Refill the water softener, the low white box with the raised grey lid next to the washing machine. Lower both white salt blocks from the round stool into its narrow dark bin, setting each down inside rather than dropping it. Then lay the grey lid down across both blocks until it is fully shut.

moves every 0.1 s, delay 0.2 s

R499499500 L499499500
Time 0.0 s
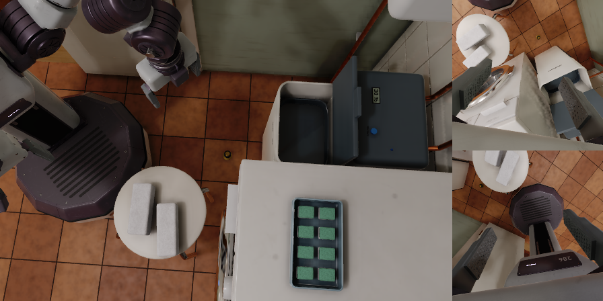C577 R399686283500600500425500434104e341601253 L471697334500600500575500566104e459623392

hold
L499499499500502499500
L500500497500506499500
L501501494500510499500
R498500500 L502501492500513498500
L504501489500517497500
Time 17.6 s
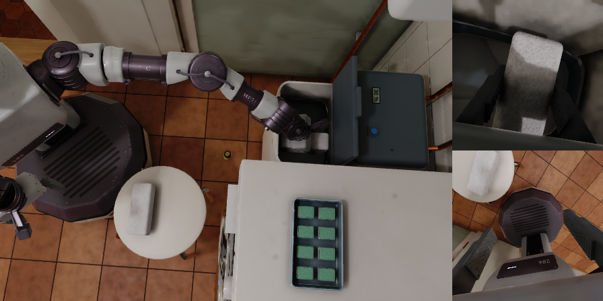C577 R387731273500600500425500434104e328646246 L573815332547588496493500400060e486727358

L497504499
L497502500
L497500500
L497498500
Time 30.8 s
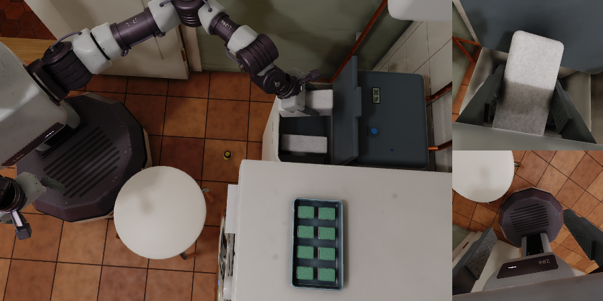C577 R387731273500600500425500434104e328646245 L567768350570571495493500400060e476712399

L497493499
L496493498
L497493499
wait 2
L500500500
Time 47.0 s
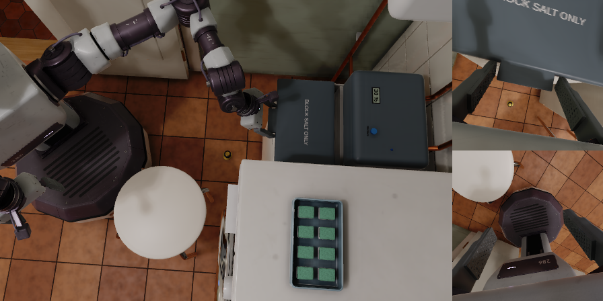C577 R387731273500600500425500434104e329646246 L535787342558581496493500400093e475716401

hold
L500499501
L497497502501501500500
L494490502
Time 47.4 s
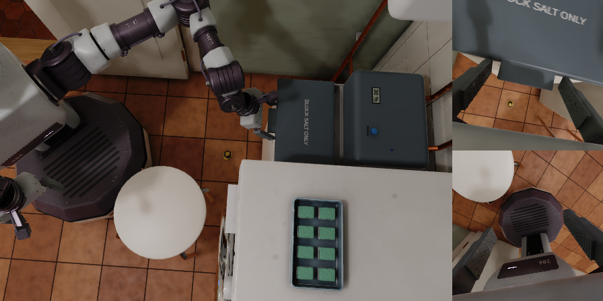C577 R387731273500600500425500434104e329646246 L535787343558582496493500400103e475716401

L491480501
L491473500
L493471499
L496469499500500501500e499480497
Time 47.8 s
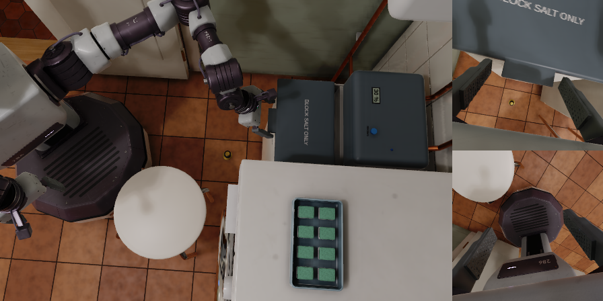C577 R387731273500600500425500434104e329646246 L533783344558582496492501400104e475716402

L499468500e497472498
L500468501e496472498
L500477501e497480498
L500486500e498488499
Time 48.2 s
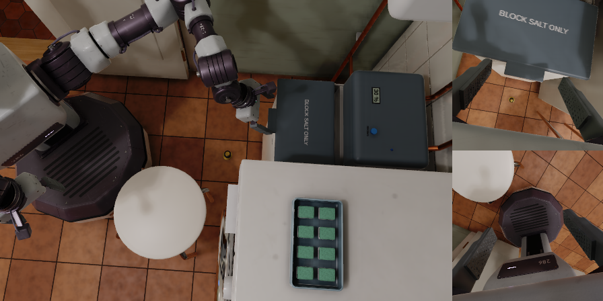C577 R387731273500600500425500434104e329646245 L532770343557582495492500400104e474709402

L499494500
L499497500
hold
hold
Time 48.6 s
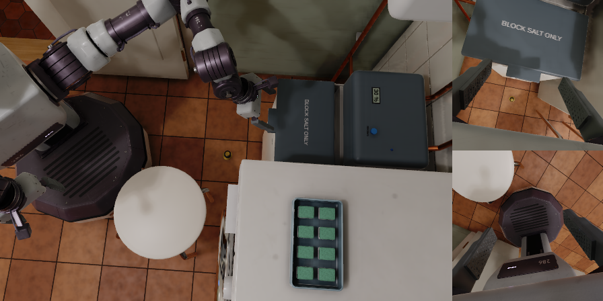C577 R387731273500600500425500434104e329647246 L532764344557582496492500400104e473703401

hold
hold
hold
hold
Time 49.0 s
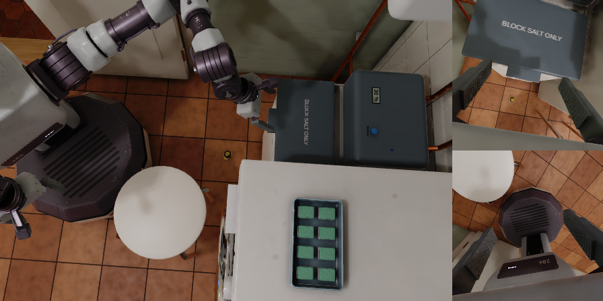C577 R387731273500600500425500434104e329647246 L532764344557582496492500400104e473703401

hold
hold
hold
hold
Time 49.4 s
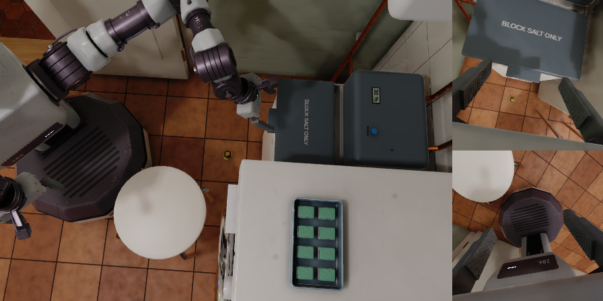C577 R387731273500600500425500434104e329647246 L532764343557582496492500400104e473703401

done
